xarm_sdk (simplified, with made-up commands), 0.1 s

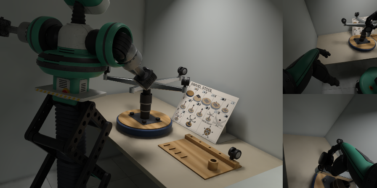R 428 110 379, 27 12 -96, 94 18 29, 34, tips 12 22 124, 24 64 125, 9 78 126, -10 43 56, -22 42 51. L 372 521 375, -15 -46 -88, -95 30 1, 93, tips 15 7 124, 24 -101 125, 6 -101 125, -10 -40 66, -21 -39 59. Base. Camera -1068 -913 761, 85 44 -29, 47 -88 5
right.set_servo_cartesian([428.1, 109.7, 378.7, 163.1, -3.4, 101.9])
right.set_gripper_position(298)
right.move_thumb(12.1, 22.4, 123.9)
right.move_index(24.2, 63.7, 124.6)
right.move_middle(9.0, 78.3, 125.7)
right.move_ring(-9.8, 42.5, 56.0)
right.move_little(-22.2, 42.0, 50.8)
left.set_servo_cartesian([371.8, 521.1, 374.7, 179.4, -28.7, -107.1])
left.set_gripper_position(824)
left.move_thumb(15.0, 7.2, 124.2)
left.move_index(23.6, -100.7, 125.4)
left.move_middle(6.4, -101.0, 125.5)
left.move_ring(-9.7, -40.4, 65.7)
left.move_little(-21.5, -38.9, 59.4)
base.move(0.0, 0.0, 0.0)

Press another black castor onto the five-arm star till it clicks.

right.set_servo_cartesian([427.2, 109.7, 376.4, 163.1, -3.4, 101.9])
right.set_gripper_position(160)
right.move_thumb(17.3, 71.1, 100.1)
right.move_index(22.2, 52.1, 120.7)
right.move_middle(5.2, 41.2, 108.5)
right.move_ring(-9.9, 42.7, 55.9)
right.move_little(-21.7, 41.6, 51.1)
left.set_servo_cartesian([371.9, 521.0, 374.7, 179.4, -28.7, -107.1])
left.move_thumb(15.2, 7.6, 124.5)
left.move_index(23.6, -100.9, 124.8)
left.move_middle(6.7, -101.7, 124.9)
left.move_ring(-9.7, -40.4, 65.3)
left.move_little(-21.3, -38.9, 59.4)
base.move(0.1, 0.1, 0.0)
